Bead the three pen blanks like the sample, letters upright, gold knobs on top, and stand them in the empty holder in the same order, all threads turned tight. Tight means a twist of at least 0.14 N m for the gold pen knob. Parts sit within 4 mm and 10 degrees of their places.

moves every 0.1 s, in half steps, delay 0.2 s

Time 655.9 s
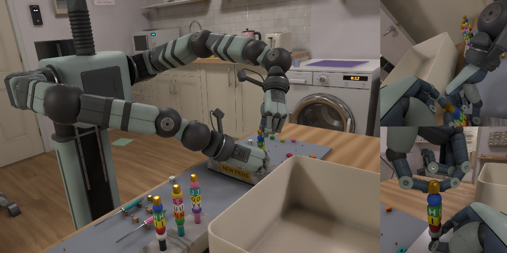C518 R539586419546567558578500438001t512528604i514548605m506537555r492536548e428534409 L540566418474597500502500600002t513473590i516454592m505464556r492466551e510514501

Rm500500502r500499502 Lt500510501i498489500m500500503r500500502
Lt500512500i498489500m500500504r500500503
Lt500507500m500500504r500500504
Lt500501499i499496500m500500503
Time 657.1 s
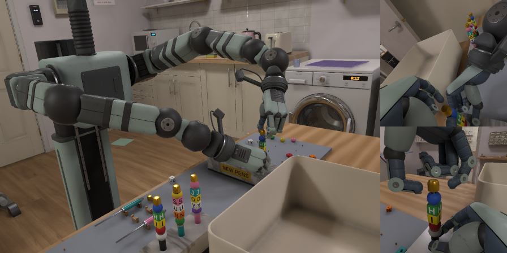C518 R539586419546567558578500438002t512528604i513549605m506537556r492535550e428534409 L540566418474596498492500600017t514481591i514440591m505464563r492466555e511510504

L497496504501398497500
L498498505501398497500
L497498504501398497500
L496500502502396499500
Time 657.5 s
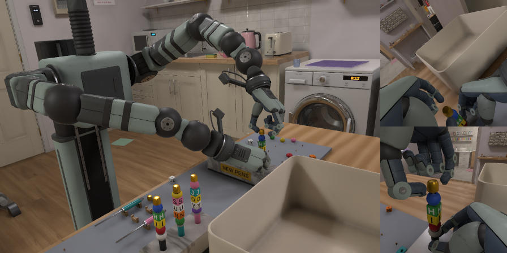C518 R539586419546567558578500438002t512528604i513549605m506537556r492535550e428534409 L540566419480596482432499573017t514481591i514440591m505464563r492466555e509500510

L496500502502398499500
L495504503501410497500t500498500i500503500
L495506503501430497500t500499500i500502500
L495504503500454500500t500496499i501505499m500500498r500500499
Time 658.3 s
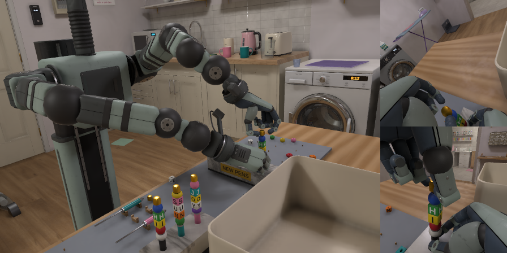C518 R539586419546567559578500438002t512528604i513549605m506537556r492535550e428534409 L541566419507596475404500472012t514478590i515444591m505464562r492466555e487507482

L497500504t500498500i500502500m500500499r500499500
L495498504t500500501i500501501m500500501r500500501
L495498504t500497500i500504500
Lt500496500i500504500m500500501
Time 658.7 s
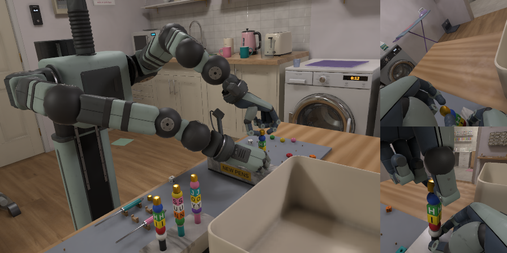C518 R539586419546567558578500438002t512528604i513549605m506537556r492535550e428534409 L540567419507597475404500472010t514477590i515445591m505463562r492466555e487507482

L497500504500512500500t500496500i500505500
L499498503500536500500i500505500
L502496504500562500500t500498500i500505500
L502496504498582501500t500500499i500501499
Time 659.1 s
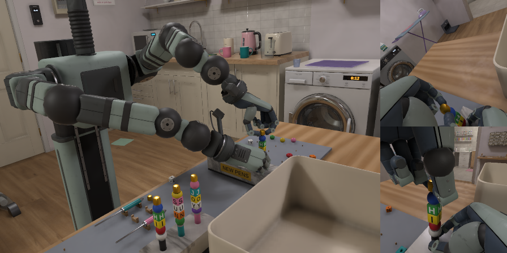C518 R539586419546567558578500438002t512528604i513549605m506537556r492535550e428534409 L540567419506597475403500475005t514474590i515449591m505464562r492466555e488506484

L501496502498594501500t501496497i501504497m500500498r500500499
L500498500498598501500t501492495i502507495m500500497r500500497
L499498498498598501500
L499496498498598501500t501491496i502509496m500500497
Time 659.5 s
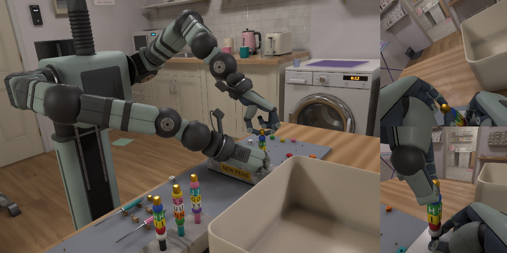C518 R539586419546567558578500438002t512528604i513549605m506537556r492535550e428534409 L540566419492597475404500530003t514473590i515451591m505463562r492466555e502497501

L499496498498598501500m500500497r500500498
Ri501495499m500499501 L499496498498598501500r500500498
L499496498498590501500m500500497r500500498
Rt500505499 L497498499500574500500r500500498
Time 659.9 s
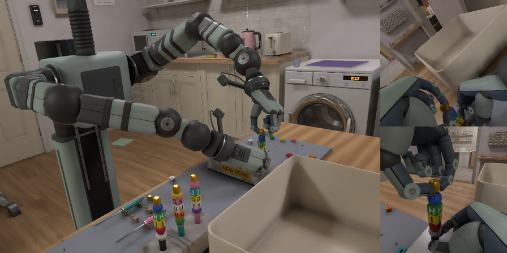C518 R539586419546567558578500438002t512528605i513549605m506537556r492535550e428534409 L540566419478597486447500585001t514472589i518453591m505463558r492466552e510501510

Rt500506498i501495498 L494498501500550500500t501495498i499505497m500500499r500500499
Rt500507498i501494498m500501499 L495498503500524500500t500501500i499500500m500500502r500500501
Rt500508497i501493497r500500499 Li500499500m500500502
Rt500507498i501494498m500501498r500501499 Lt500501500
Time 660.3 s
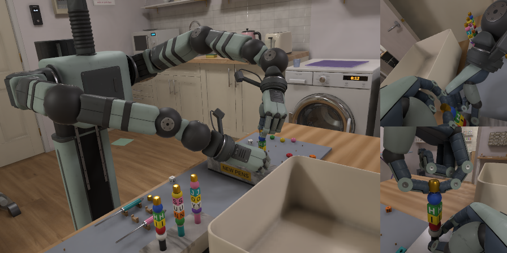C518 R539586419546567558578500438002t512528605i514548606m506536557r492535550e428534409 L540567418474597500499500600001t514472590i519453591m505463555r492466550e511512503

Rt500504499i501496499m500500499 Lt500501500i500499500
Ri500496499m500499500 Li500499500
Rm500499501r500499501 Lt500505500i500494500m500500501r500500501
Lt500510501i499489499m500500503r500500503
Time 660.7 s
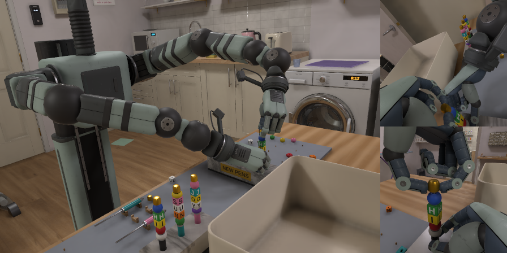C518 R539586419546567558578500438002t512528604i514549605m506538555r492536549e428534409 L540566419474597501502500600004t514474590i518451592m505463557r492466551e510513502

Li498490500m500500504r500500503
Lt500504500i498494500r500500503
Lt500499500i497498500m500500502
hold
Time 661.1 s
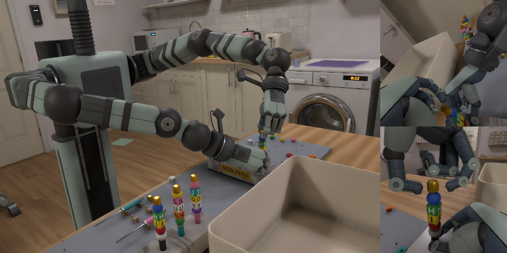C518 R539586419546567558578500438002t512528604i513549605m506537556r492535550e428534409 L540566419474597501502500600017t514482591i517442592m505464560r492466553e510513502

Li498500500m500500501r500500501
L496498502
L496496502500490500500
L497494504500470500500
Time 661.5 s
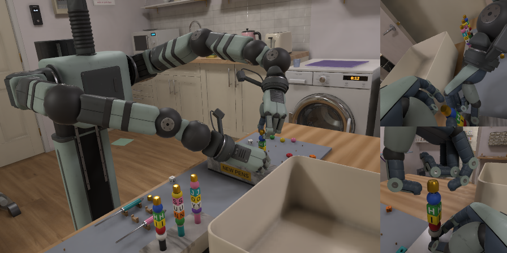C518 R539586419546567558578500438002t512528604i513549605m506537556r492535550e428534409 L540566419474597501502500600017t514481591i514440592m505464562r492466555e510513502

L498494505500444500500
L496496506500418500500
L496496506499402498500e492456524
L498496505501400497500
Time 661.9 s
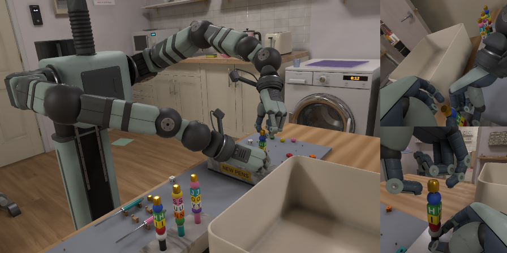C518 R539586419546567558578500438002t512528604i513549605m506537556r492535550e428534409 L540566419474596493472500596017t514481591i514440592m505463562r492466556e511506507

L497498504502398499500
L496498502502396499500
L496500502501398497500
L496500502501398497500
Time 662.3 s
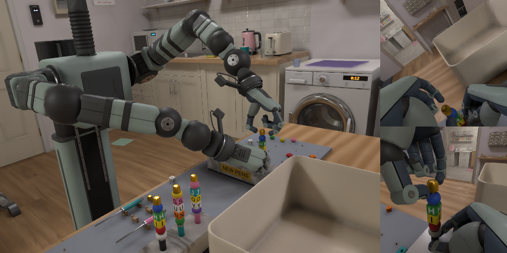C518 R539586419546567558578500438002t512528604i513549605m506537556r492535550e428534409 L540566419486596478414499551017t514481591i514440592m505463562r492466556e507498508

L496502502501408497500t500497500i500503500
L494504501502430499500t500497499i500503499
L494504501500456500500t500499500i500501500
L495502503500480500500i500501500
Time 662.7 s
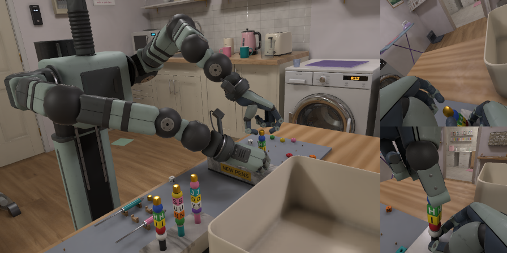C518 R539586419546567558578500438002t512528604i513549605m506537556r492535550e428534409 L541566419504597474401500485015t514480591i514441592m505463562r492466556e493501490

Lt501497499i501505499m500500499r500500499
Lt500499500i500501500m500500501r499500500
Lt500497499i500503499m500500499r500500499
Lt500501501i500498501m500500501r500500501
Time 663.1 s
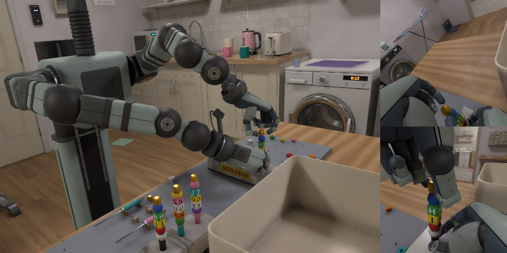C518 R539586419546567558578500438002t512528604i513549605m506537556r492535550e428534409 L540566419507597475404500472011t514478590i515445591m505463562r492466555e487507482

hold
hold
hold
L496498502t500497500i500504500
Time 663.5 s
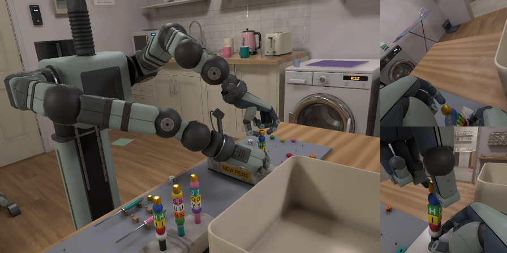C518 R539586419546567558578500438002t512528604i513549605m506537556r492535550e428534409 L540566419507597475404500472012t514478591i515444592m505464563r492466556e486507482

Lt500495500i500505500
Li500505500
Li500505500
L499498503i501505500
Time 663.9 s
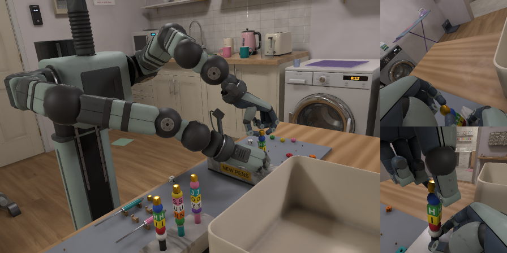C518 R539586419546567558578500438002t512528604i513549605m506537556r492535550e428534409 L540566419507597475404500472007t514475591i515447592m505464563r492466556e486507482

Lt500499500i501506500
Lt500501499i500502499
Lt501498497i501503497m500500498r500500498
Lt501494496i501505496m500500497
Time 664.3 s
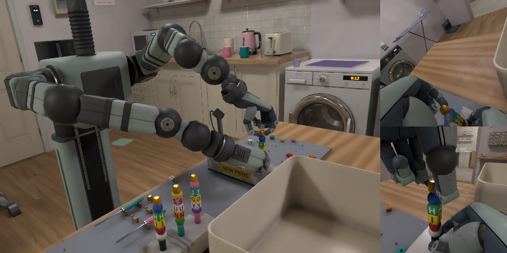C518 R539586419546567558578500438002t512528604i513549605m506537556r492535550e428534409 L540566419507597475404500472004t514474591i515452593m505464563r492466556e486507482

Lr500500497
Lt501493498i501506498m500500497
Lt501493498i501506498m500500497r500500498
L500498504500512500500r500500498
